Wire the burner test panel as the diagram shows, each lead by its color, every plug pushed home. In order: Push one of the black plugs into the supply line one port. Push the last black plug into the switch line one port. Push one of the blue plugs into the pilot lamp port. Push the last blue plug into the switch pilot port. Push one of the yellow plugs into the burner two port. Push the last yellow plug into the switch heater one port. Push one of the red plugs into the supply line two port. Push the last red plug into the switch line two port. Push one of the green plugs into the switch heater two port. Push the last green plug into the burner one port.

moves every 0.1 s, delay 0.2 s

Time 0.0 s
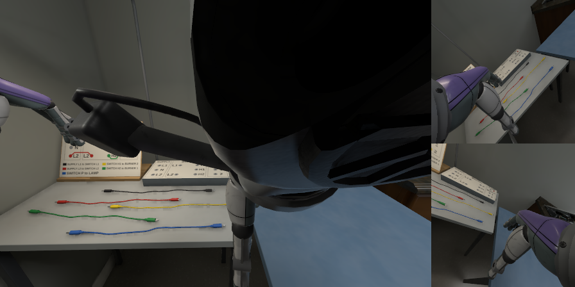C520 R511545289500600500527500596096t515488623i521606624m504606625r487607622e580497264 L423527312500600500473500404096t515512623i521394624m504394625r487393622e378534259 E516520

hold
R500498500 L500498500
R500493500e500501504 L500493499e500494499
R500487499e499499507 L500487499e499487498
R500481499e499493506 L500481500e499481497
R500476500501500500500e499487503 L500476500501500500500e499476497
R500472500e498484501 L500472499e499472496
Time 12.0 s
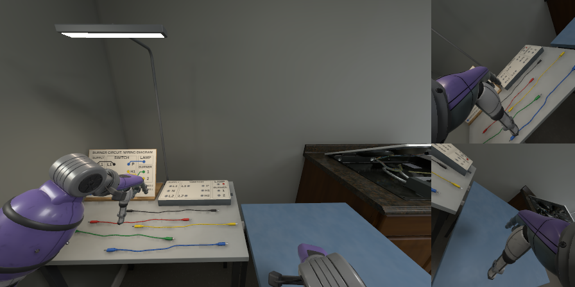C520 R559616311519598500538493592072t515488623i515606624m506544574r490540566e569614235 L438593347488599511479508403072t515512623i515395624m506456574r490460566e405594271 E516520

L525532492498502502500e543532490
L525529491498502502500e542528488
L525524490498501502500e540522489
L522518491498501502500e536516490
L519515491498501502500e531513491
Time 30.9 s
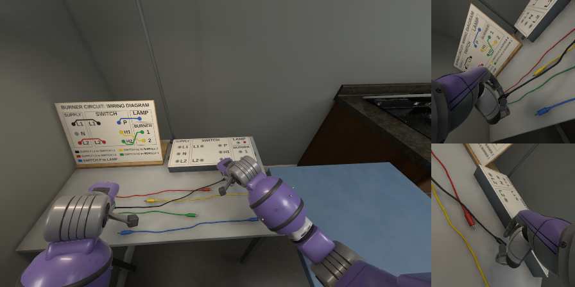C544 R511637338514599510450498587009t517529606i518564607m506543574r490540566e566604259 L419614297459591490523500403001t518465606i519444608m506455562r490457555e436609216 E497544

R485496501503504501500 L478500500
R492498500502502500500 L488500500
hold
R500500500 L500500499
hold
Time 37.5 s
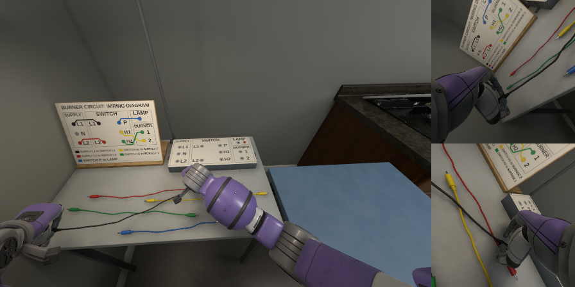C544 R478644334516598507444504583010t517529606i518564607m506543574r490540566e546602269 L390614282459591490523500403001t518465606i519444608m506455562r490457555e426601197 E497544

R500502499t499494500i499506500
R501502496
R502501494
R502501493t500497500
R502500494
R502498496
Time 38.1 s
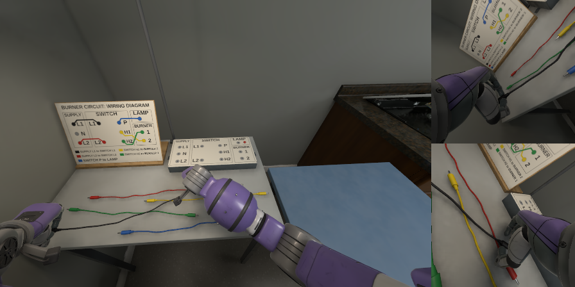C544 R478645332516598507444504583018t516524606i517570608m506543574r490540566e547603267 L390614282459591490523500403001t518465606i519444608m506455562r490457555e426601197 E497544

R501495498
R500493500t500501500
R500492501
R499494501
hold
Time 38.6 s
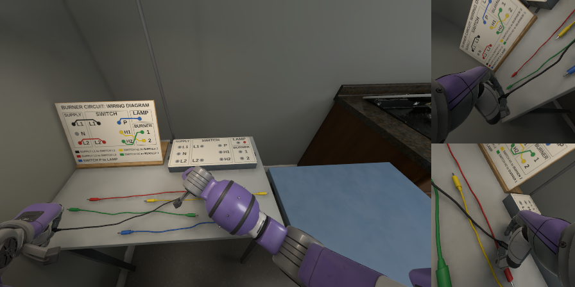C544 R479643331516598507444504583020t517522606i517570608m506543574r490540566e547603267 L390614282459591490523500403001t518465606i519444608m506455562r490457555e425601197 E497544

hold
hold
hold
hold
hold
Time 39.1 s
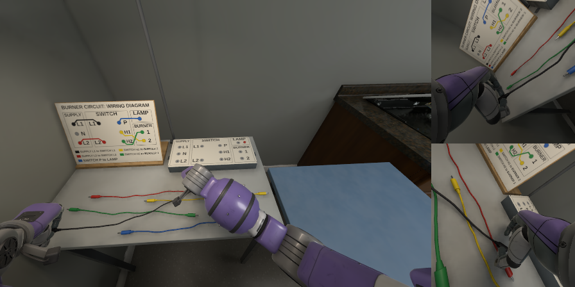C544 R479641331516598507444504583019t517523606i517570608m506543574r490540566e547603267 L390614282459591490523500403001t518465606i519444608m506455562r490457555e426601197 E497544

hold
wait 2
L500493507
L500486514
L499480520
L499477523
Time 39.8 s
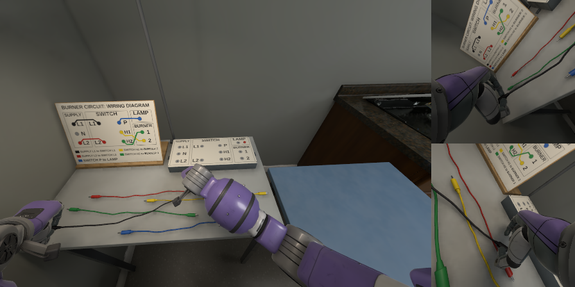C544 R479641331516598507444504583019t517523606i517570608m506543574r490540566e547603268 L390612284459591491523500403001t518466606i519444608m506455562r490457555e424601199 E497544

L500476524
L501477524
L502478523
L502481521
L502483518
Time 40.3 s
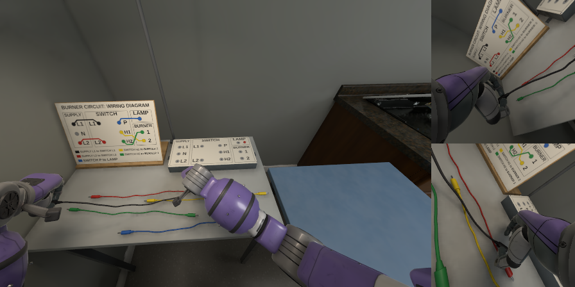C544 R479641331517598507444504583019t517523606i517570608m506543574r490540566e547603267 L390600296459591490523500403001t518466606i519444608m506455562r490457555e414601217 E497544

L501487514
L501493508
hold
L500500500
hold
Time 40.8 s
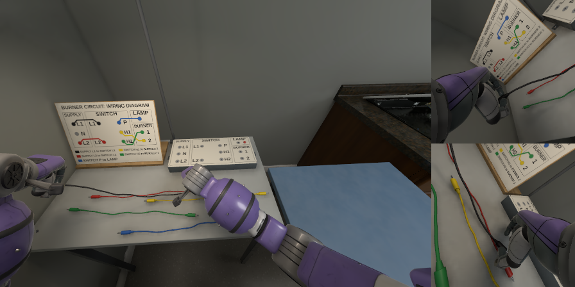C544 R479641331516598507444504583019t517523606i517570608m506543574r490540566e547603267 L391593303459591490523500403001t518466606i519444608m506455562r490457555e409598230 E497544

hold
hold
hold
hold
hold
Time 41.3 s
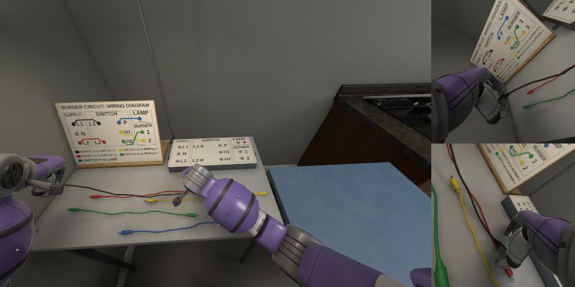C544 R479641331516598507444504583019t517523606i517570608m506543574r490540566e547603267 L391593304459591490523500403001t518466606i519444608m506455562r490457555e409598230 E497544

hold
hold
hold
hold
hold
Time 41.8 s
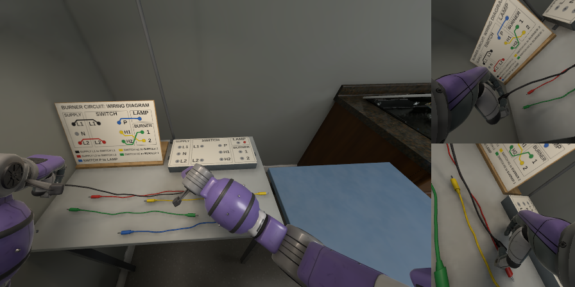C544 R479641331516598507444504583019t517523606i517570608m506543574r490540566e547603267 L391593303459591490523500403001t518466606i519444608m506455562r490457555e409598230 E497544

hold
hold
hold
hold
hold
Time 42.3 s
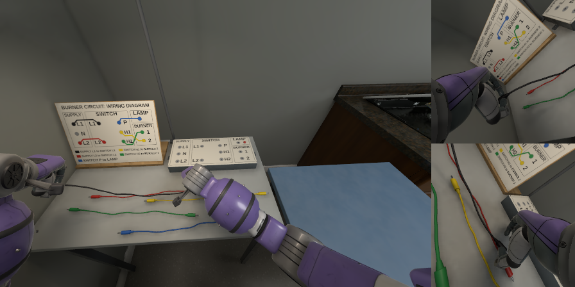C544 R479641331516598507444504583019t517523606i517570608m506543574r490540566e547603267 L391593303459591490523500403001t518466606i519444608m506455562r490457555e409598230 E497544

hold
hold
R500503498500504500500t501505500i501495500
R500506497500508500500
R500506498500507500500
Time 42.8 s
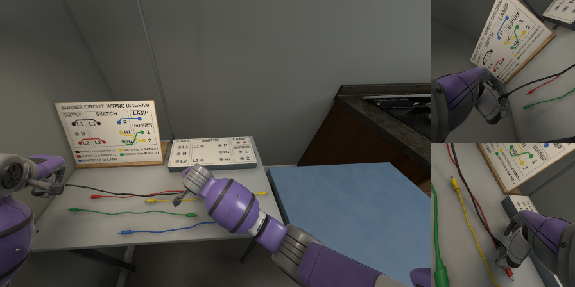C544 R479642331517598507444504583018t517523606i517570608m506543574r490540566e547603267 L391593304459591490523500403001t518466606i519444608m506455562r490457555e409598230 E497544

R499503501500505500500i500497500
R497502505t500501500
R496501507i499500500
R496500508t500501499i501497499m500500499r500500499 Lt500496498i500506496
R496500507t500505498i501494497m500500497r500500497
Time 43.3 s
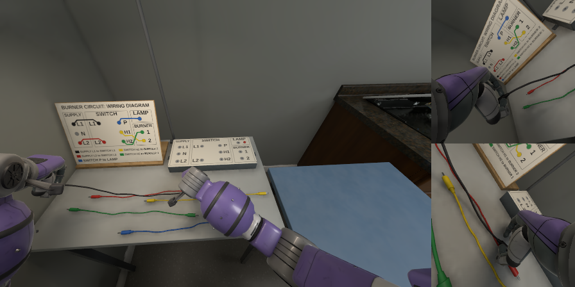C544 R478644332517598505453504588010t518529606i518565608m506543574r490540566e543603266 L391593303459591490523500403001t518466606i519444608m506455562r490457555e409598230 E497544

R497500504t500506498i501492497
Rt500500501i499502501m500500501r500500501
hold
hold
hold
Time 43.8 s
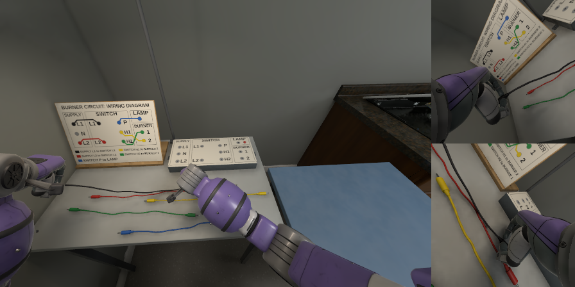C544 R477644334517598505452504588006t518531606i518562607m506543573r490540565e542602268 L391593304459591490523500403001t518466606i519444608m506455562r490457555e409598230 E497544

hold
hold
hold
hold
hold
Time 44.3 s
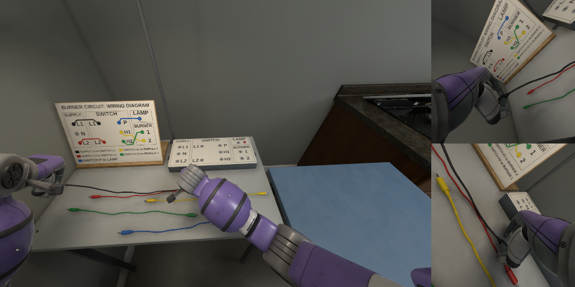C544 R477644334517598505452504588009t518530606i518564608m506543574r490540566e542602268 L391593303459591490523500403001t518466606i519444608m506455562r490457555e409598230 E497544

hold
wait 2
R500501500499506500500e496499502
R500503499498511499500
R499503500499508499500
R499503500
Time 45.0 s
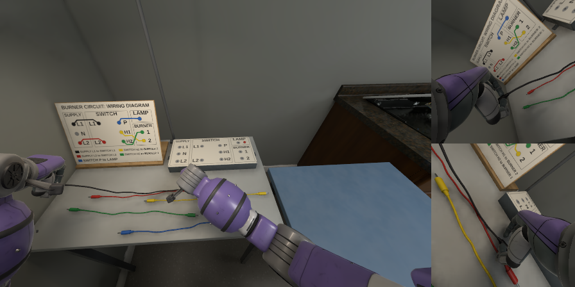C544 R477644334517598503458505591009t518530606i518564608m506543574r490540566e540602268 L391593303459591490523500403001t518466606i519444608m506455562r490457555e409598230 E497544

hold
hold
hold
Rt500503500i500498501
Rt500505500i500496501
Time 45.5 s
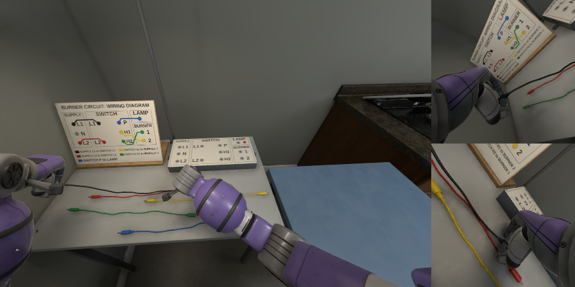C544 R476645334518598502462505592009t518530606i518564607m506543574r490540566e539602268 L391593303459591490523500403001t518466606i519444608m506455562r490457555e409598230 E497544

R501501499499500500500
Ri501495500
Ri501495500
Rt500501500i501495500
R500502500t500499499i500498499
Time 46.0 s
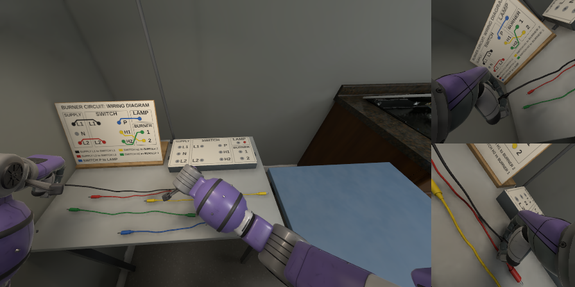C544 R476645334518598501462506592002t518535606i518560608m506543574r490540566e539602268 L391593303459591490523500403001t518466606i519444608m506455562r490457555e409598230 E497544

Rt501505497i501495497m500500498r500500498
Rt501510494i501491494m500500497r500500497
Rt502512494i502490495m500500497
Rt501512494i502489495m500500497r500500497
Rt501512494m500500497r500500497
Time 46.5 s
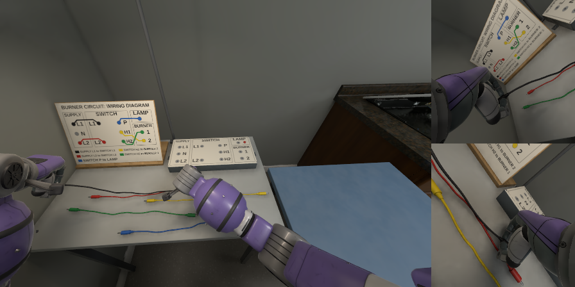C544 R476645334518598501462506592000t518535605i519557607m506543572r490540564e539602268 L391593303459591490523500403001t518466606i519444608m506455562r490457555e409598230 E497544

Rm500500497
Ri502489494m500500497r500500497
hold
R501500500m500500497r500501497 L500500501500499499500
R501494500500501500500 L501502503501497497500
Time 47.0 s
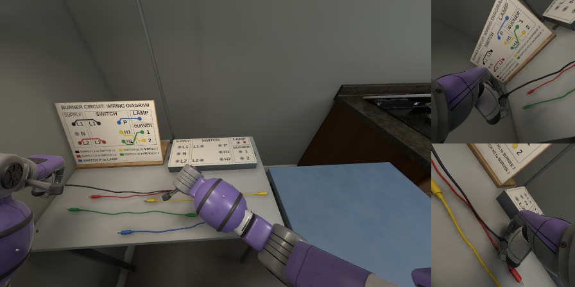C544 R476645334518598501462506592000t518535606i519557607m506543567r490540560e539602268 L391593303459591490523500403001t518466606i519444608m506455562r490457555e409598230 E497544

R502485500500503501500t501510495i502490495m500500497r500501498 L502504505502496493500
R503477500501508504500t500506497i501494497m500501498r500501498 L503506507504494490500
R505474499501512506500t500505497i501495497 L504508509505492487500
R506473499500514508500m500501499r500501499e505499503 L504508510506491486500
R507471499500515508500t501507496i501493496m500501499r500501500e506497506 L505509511506491486500
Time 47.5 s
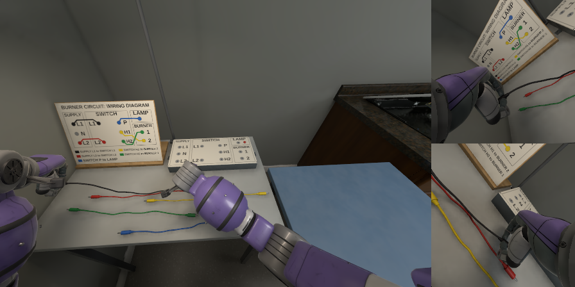C544 R477639334515599501467504594000t518535606i519557608m506544564r490542557e539602267 L392595305468594491529501404001t518466606i519444608m506455562r490457555e411599233 E497544

R508469499501516508500t501509496i502492496e501499502 L508508514506491485500
R507470499501517509500t501510495i502491495e497500499 L513507516506492485500
R506472501500516510500t501511495i502490494e499498503 L521504521507495485500
R506472504501514511500t502512494i502488493e503496507 L528500527508497484500
R506477509502511512500t502510495i502490494e504498506 L533499530508499484500
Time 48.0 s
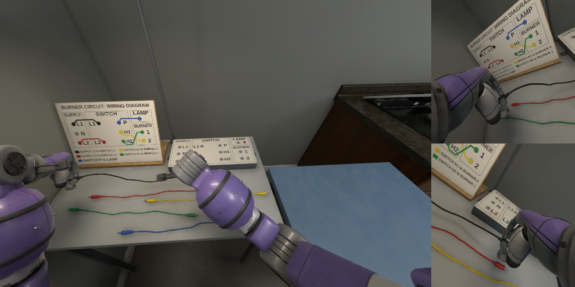C544 R480624333499600500495500600000t517535606i519557608m506545562r490543556e540602268 L397600313496600499544500410001t518466606i519444608m506455562r490457555e420603240 E497544

R504480513503510514500t501506497i501494496e507498506 L535498531508500484500e519502518
R503481516503509515500t501504498i501495497e511497507 L536498532509500484500e513501512
R502482517504508516500e513496508 L536498531509499485500t499495498i501506496e507500506
R502484517504507516500e514496507 L536499531509499484500t499493497i502507495e504500504
R502484517504507516500e514496506 L536499531509500484500t500492496i502509494e505500504
